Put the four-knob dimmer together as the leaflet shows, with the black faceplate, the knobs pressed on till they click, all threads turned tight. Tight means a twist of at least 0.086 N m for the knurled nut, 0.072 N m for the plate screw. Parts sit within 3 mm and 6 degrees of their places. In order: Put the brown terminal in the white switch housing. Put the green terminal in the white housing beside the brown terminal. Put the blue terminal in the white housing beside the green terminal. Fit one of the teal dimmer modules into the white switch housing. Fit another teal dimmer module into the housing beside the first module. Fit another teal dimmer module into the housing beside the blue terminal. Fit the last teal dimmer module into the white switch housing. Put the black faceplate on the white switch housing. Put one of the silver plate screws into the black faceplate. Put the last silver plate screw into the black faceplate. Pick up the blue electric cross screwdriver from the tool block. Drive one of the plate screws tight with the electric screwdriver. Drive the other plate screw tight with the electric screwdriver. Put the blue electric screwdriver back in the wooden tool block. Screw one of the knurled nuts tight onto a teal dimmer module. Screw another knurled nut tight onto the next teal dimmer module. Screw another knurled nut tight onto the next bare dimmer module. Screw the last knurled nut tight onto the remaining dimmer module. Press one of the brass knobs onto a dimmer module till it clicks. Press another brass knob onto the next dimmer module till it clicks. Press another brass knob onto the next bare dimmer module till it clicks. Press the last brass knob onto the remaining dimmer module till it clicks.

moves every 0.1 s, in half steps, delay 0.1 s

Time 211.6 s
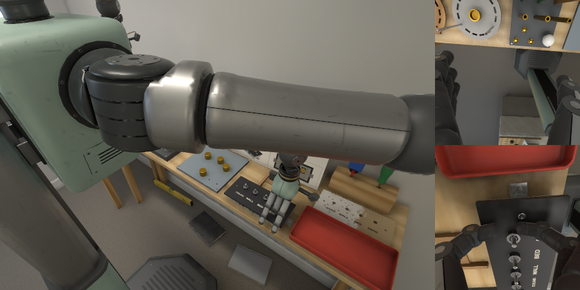C537 R549658369500600499436500423020t500480629i523602629m500518631r477599633e562543309 L407577479500600499577499436126t500576645i523426647m500426647r477426647e342482451

R441496516
R459498484
R504500456e498490463
R543498455
R556500478
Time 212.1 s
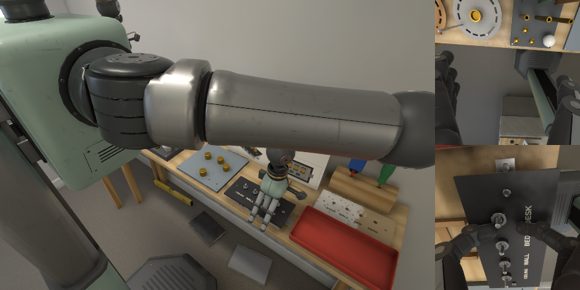C537 R543657369501600500436500423022t500478630i523602629m500518631r477599633e562543310 L407577480500600499577499436126t500576645i523426647m500426647r477426647e342482451

R537502514
R495500542
R460498543
R463498515
R491498486
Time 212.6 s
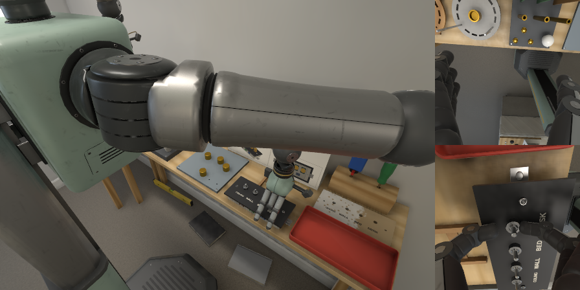C537 R544658372500600499436499423023t500480629i523602629m500521632r477599633e562543313 L408577479500600499577500436126t500576645i523426647m500426647r477426647e342481451

R504498476m500497499
hold
R500500496
hold
hold
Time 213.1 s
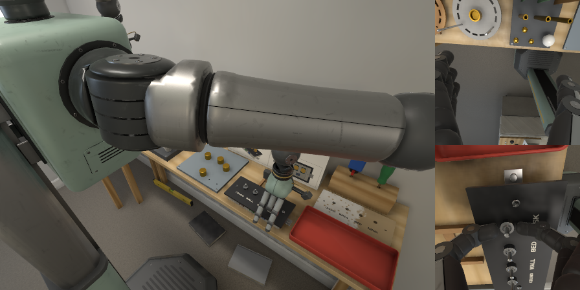C537 R545658369500600499436500423020t500480629i523602629m500518631r477599633e562543310 L407577479500600499577499436126t500576645i523426647m500426647r477426647e342481451

R488498503
R482498504
R488500493
R500500480
R514498469
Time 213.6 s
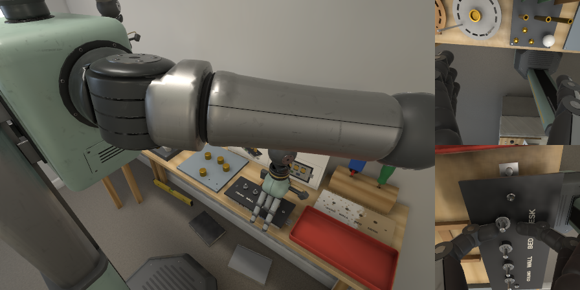C537 R542658369500600500436500423020t500480629i523602629m500518631r477599633e562544311 L407577480500600499577499436126t500576645i523426647m500426647r477426647e342481451

R524500467
R521502488
R515500517
R506498532e505496535
R497500530
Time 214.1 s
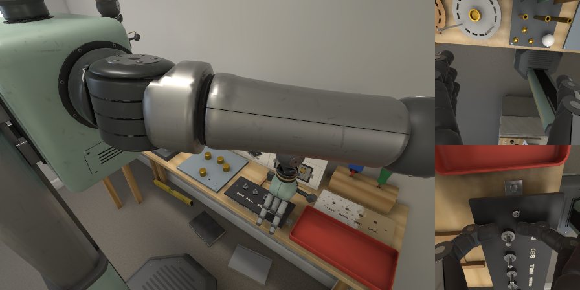C537 R547658368500600500436500423020t500480629i523602629m500518631r477599633e562543308 L407577479500600499577499436126t500576645i523426647m500426647r477426647e342481451

R485498529
R478498528
R486500504
R500502476502494499500m500494498
R505500473500460500500m500495498
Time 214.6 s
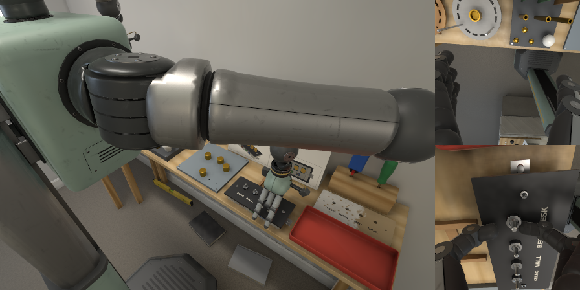C537 R544658372500600499436500423022t500480629i523602629m500520631r477599633e562544314 L407577480500600499577499436126t500576645i523426647m500426647r477426647e342481451

R502500486500424500500m500496498
R498500496500410500500m500499499e502490510
R499498498500408500500m500501500
R497498499500406500500m500502501
R497498499500412500500
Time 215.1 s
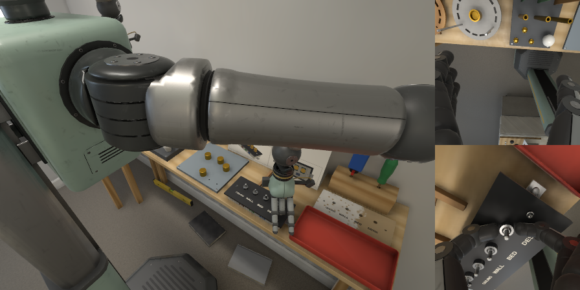C537 R545658369500600500505500400019t500481629i523602629m500517630r477599633e562542312 L407577480500600499577499436126t500576645i523426647m500426647r477426647e342482451

R499498498500448500500
R499498498500482500500
R499500498
hold
Rt500502500m500499500
Rt500505500m500495500
hold
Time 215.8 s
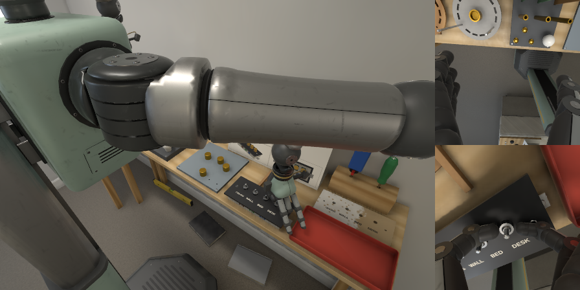C537 R545658369500600499537499407019t500481629i523602629m500518630r477599633e563541313 L407577480500600499577499436126t500576645i523426647m500426647r477426647e342481451

Rt500499500
Rt500501499m500497499
Rt500507496i500496504m500489494r500501499
Rt500513493i500494505m500482488r500498501
Rt500514492i500494505m500480487r500495504
R499498498500508500500t500514492i500494505m500479487r500495504
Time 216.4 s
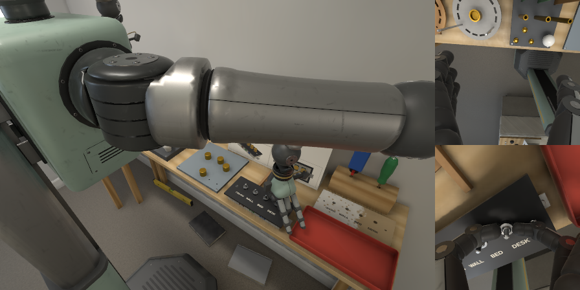C537 R545658369500600499537499407012t500484628i523600632m500513630r477597634e563541313 L407577480500600499577499436126t500576645i523426647m500426647r477426647e342481451

R499498498500546500500i500494505r500497502e501498502
R501500497500588500500i500493505r500498502
R501500497500606500500m500479486r500498501
R501500497500610500500
R502500499499608498500i500496503
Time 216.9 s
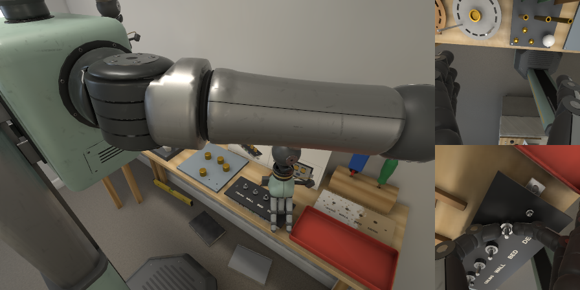C537 R545658369500600499482499402012t500484629i523590639m500513630r477590639e562542311 L407577480500600499577499436126t500576645i523426647m500426647r477426647e342481451

R502500499499600498500i500495503r500501499e500506500
R502500499502562499500
R502500499502524499500i500499500
Ri500499500
Ri500498501
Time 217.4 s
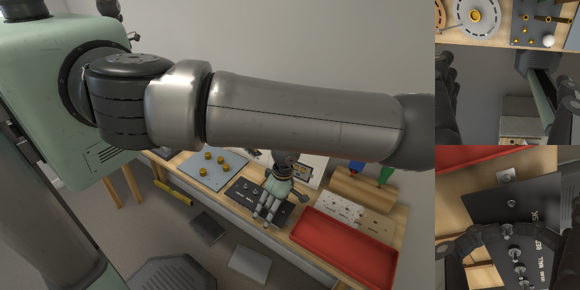C537 R545658369501600499424500436012t500484629i523585642m500514631r477584643e562544310 L407577480500600499577499436126t500576645i523426647m500426647r477426647e342481451

Rt500510494m500483489r500504497
R500500500t500504498i500500501m500494497r500502499
R500498500t500499500i500502499m500500501r500501500
Rm500501500
Rt500498500
Rt500498500m500501499
Rt500496500i500503498m500503499r500503498
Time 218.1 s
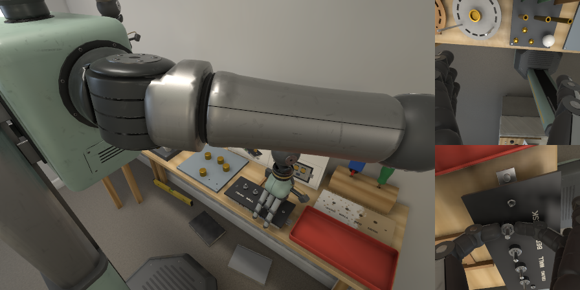C537 R545658369501600500423500436014t500483629i523585642m500515631r477584643e562544310 L407577480500600499577499436126t500576645i523426647m500426647r477426647e342481451

Rt500493500i500508495m500507499r500508495
Rt500491500i500511492m500511499r500513491
Rt500492500i500511492m500509500r500513491
R497496499t500495501i500509493r500509492
R494480501i500507494m500502501r500507494
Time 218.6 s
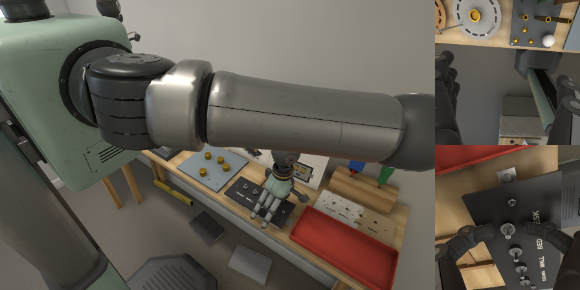C537 R545658369501600500423500436034t500474628i523596634m500525630r477596635e562544310 L407577480500600499577499436126t500576645i523426647m500426647r477426647e342481451

R485464509500498500500i500505496r500504497
R454472530498496501500t500499500r500503498
R424488551498494501500r500504496
R412496561500492500500m500499500e499510598
R411500564500494500500r500504496
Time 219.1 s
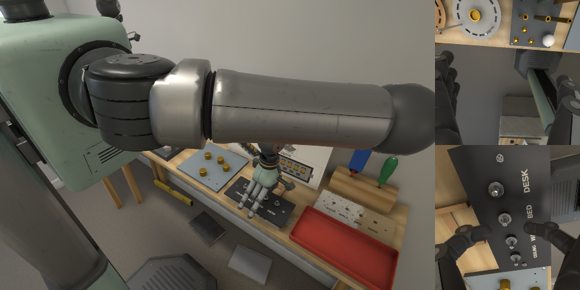C537 R533653378500600499426500433037t500472629i523603629m500527631r477599632e563543318 L407577479500600499577499436126t500576645i523426647m500426647r477426647e342481451

R412500561500494500500r500503498
R409500560500492500500
R408500558500492500500r500504496
R407502557500494500500r500502498
R405502557501494502500e453516602
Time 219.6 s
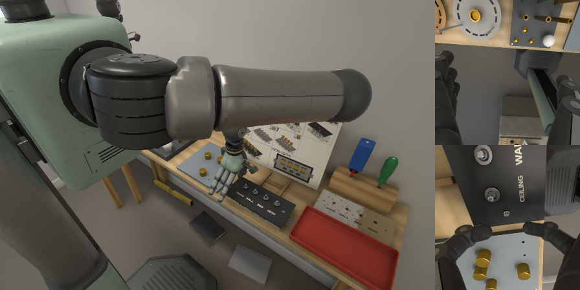C537 R508653395500600499430500428036t500472629i523603629m500526631r477602630e557548347 L407577480500600499577499436126t500576645i523426647m500426647r477426647e342481451

R408500558501492502500
R407500561501492502500
R413500559500494500500e432496596
R432500547500496500500e442482578
R452500534502496499500
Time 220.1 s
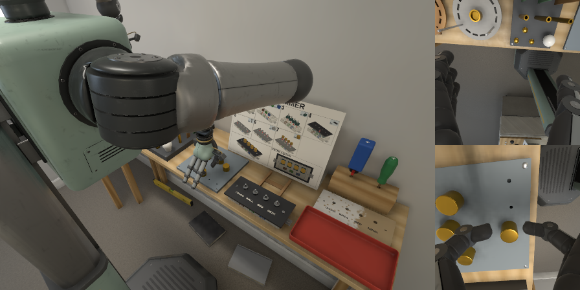C537 R483653412500600499435499424036t500472629i523603629m500526631r477602629e542551374 L407577480500600499577499436126t500576645i523426647m500426647r477426647e342481451

R475500514
R494498501
hold
hold
hold
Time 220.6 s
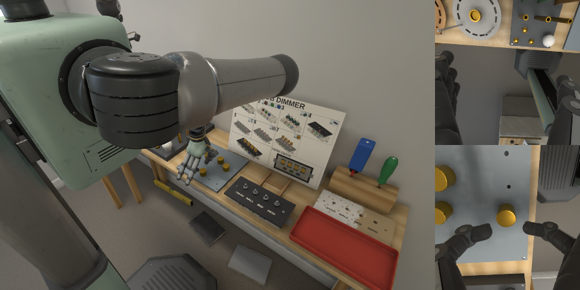C537 R478653415500600500436500423036t500472629i523603629m500526631r477602629e536550380 L407577480500600499577499436126t500576645i523426647m500426647r477426647e342481451

hold
R500516500
R502532499
R503536496
R501532497
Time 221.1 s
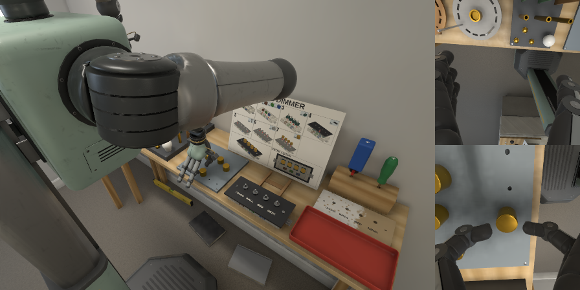C537 R478658415500600500436500423036t500472629i523603629m500526631r477602629e535553380 L407577480500600499577499436126t500576645i523426647m500426647r477426647e342481451

R499518498
R501506497
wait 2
Rt500502500m500498500
Rt500505500m500495500
Rm500495500
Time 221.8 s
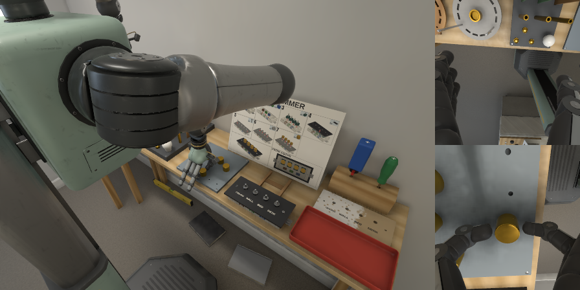C537 R478662415500600500436500423035t500473629i523603629m500525631r477602629e535555380 L407577480500600499577499436126t500576645i523426647m500426647r477426647e342481451

Rt500504500m500495500
Rt500503500m500495500
Rt500498500m500499500
Rt500500499i500499501m500496498r500499501
Rt500503498i500496503m500492496r500494505
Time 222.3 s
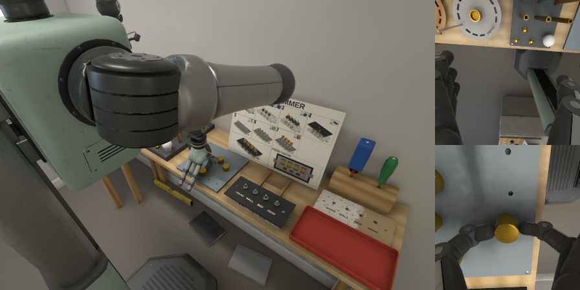C537 R478662415500600500436500423026t500476629i523603629m500520631r477602629e535555380 L407577480500600499577499436126t500576645i523426647m500426647r477426647e342481451

R501494497t500505497i500493506m500490495
R499476498i500493505r500494505
R502458495t500507497i500494505m500491496r500494505
R525448482t500507498i500494505r500494505
R550446466i500493504r500493505
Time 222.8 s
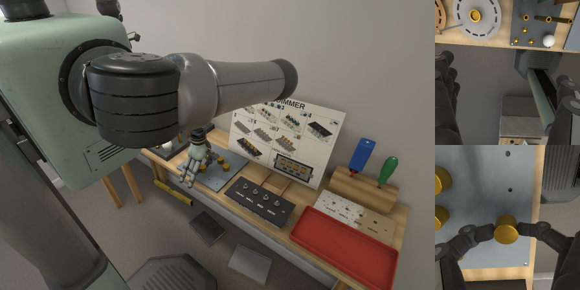C537 R479656415500600500436500423024t500477628i523595636m500518630r477595636e536553380 L407577480500600499577499436126t500576645i523426647m500426647r477426647e342481451

R572464451i500494504m500490496r500494504
R584482443i500495503e564472424
R589494441i500493504r500496502e557478418
R594496441i500495503r500496502e552482409
R593498443e546482405
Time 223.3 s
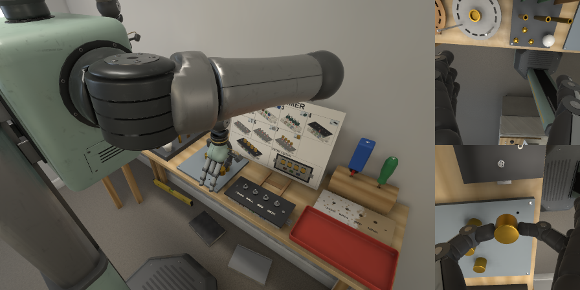C537 R501649401500600500436500423024t500477628i523585642m500518630r477587641e551544362 L407577480500600499577499436126t500576645i523426647m500426647r477426647e342481451

R589498445i500497501r500495502e537480410
R571498454
R550498466i500498501r500495502
R525498482499500498500i500497501r500496502
R508500494
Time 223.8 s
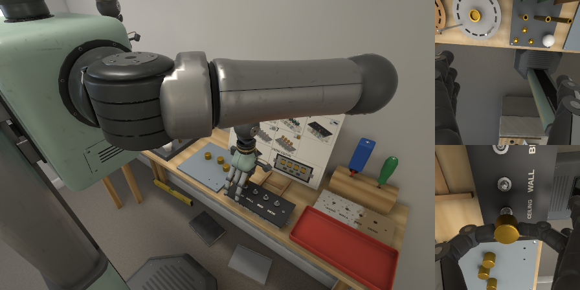C537 R520649389500600500436500423024t500477628i523581644m500518630r477580644e560540340 L407577480500600499577499436126t500576645i523426647m500426647r477426647e342481451

hold
hold
R496510497t500507497m500487494r500501500
R495520498t500512494i500502499m500481489r500502499
R497524499t500514493i500501500m500478487r500501499
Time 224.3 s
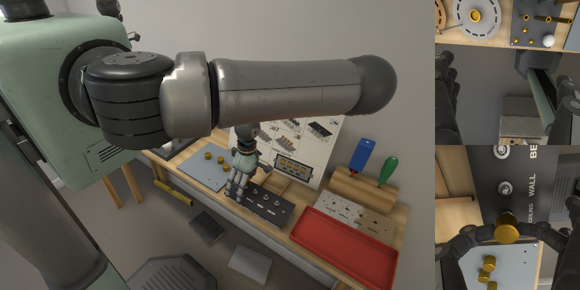C537 R520651389501600499436500423023t500477628i523578645m500518630r477579645e560541340 L407577480500600499577499436126t500576645i523426647m500426647r477426647e342481451

R499526498t500515493m500478487r500499500
R501528497i500499501m500477487
R499524498
R499514498
hold
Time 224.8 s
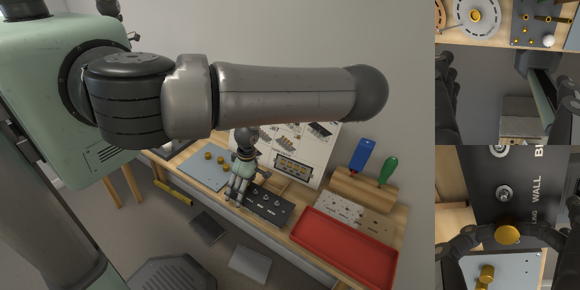C537 R520656390501600499436500423023t500478628i523579645m500519630r477578645e560545341 L407577480500600499577499436126t500576645i523426647m500426647r477426647e342481451

R499502498
R499492498
R499492498
hold
hold
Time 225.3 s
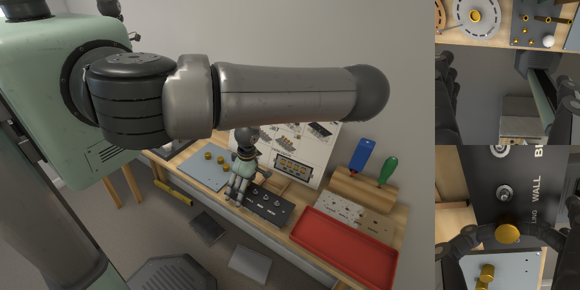C537 R520656390500600499436500423023t500479628i523578645m500519631r477578645e560545341 L407577480500600499577499436126t500576645i523426647m500426647r477426647e342481451

Rm500476485
Rt500510495m500481489
R499494498t500504498m500493497
Rt500499500m500500501
R499494498m500501500
hold
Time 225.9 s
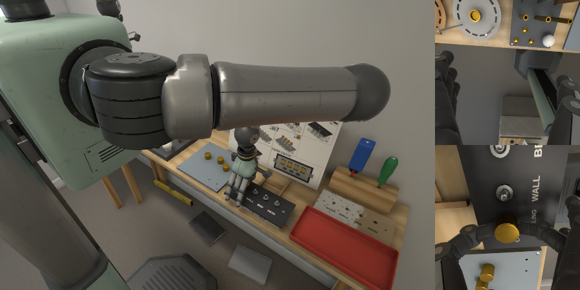C537 R520656390501600499436500423024t500477629i523578645m500519632r477578645e560544340 L407577480500600499577499436126t500576645i523426647m500426647r477426647e342481451

Rt500499499m500501499
Rt500497499m500502499
Rt500493500i500508496m500507498r500508496
Rt500494500i500514492m500506499r500516491
Rt500497500i500514492m500504499r500517490
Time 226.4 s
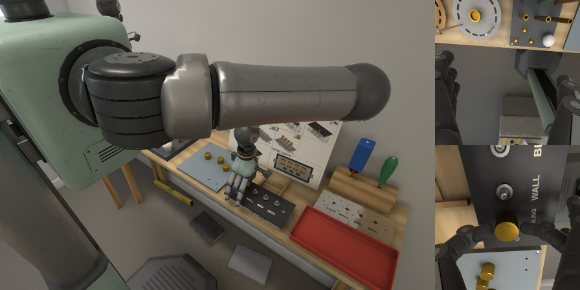C537 R520655390501600499436500423034t500473629i523582644m500524631r477582643e560544340 L407577480500600499577499436126t500576645i523426647m500426647r477426647e342481451

R499496498t500501500i500513491m500501500r500515490
R499478498t500501500i500511492r500510492
R496462502i500509493r500507495
R484466527i500506495
R469480556i500503497r500502498
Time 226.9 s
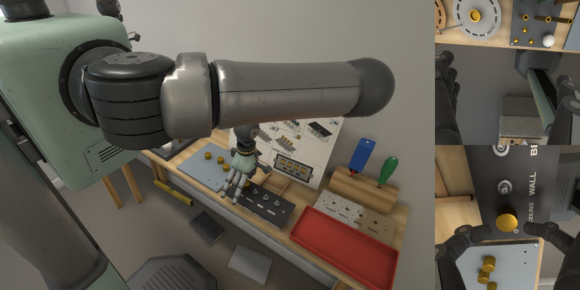C537 R520651390501600499436500423037t500472628i523599632m500527630r477600631e560542340 L407577480500600499577499436126t500576645i523426647m500426647r477426647e342481451

R457498573r500501499e470502587
R450510583i500502498e463512590
R452516582501500502500e458516584
R454516577i500503497
R463512562i500504496
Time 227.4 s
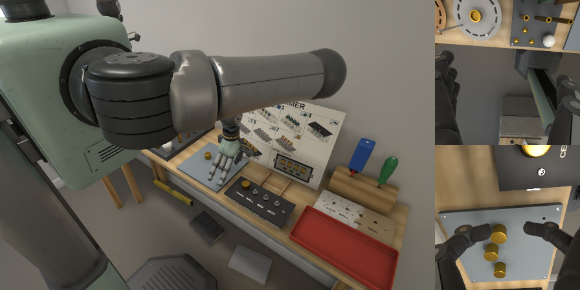C537 R508651410500600499436499423037t500472628i523600632m500527631r477602629e552543361 L407577480500600499577499436126t500576645i523426647m500426647r477426647e342481451

R476508542
R488504521
hold
hold
hold
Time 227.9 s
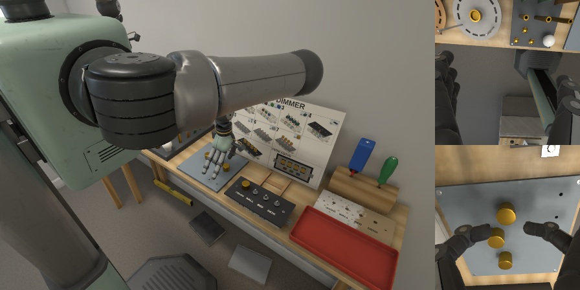C537 R502653420499600499436499423037t500472628i523600632m500527631r477602629e545546371 L407577480500600499577499436126t500576645i523426647m500426647r477426647e342481450

hold
hold
R501518497
R502536499
R502540499
R501534497
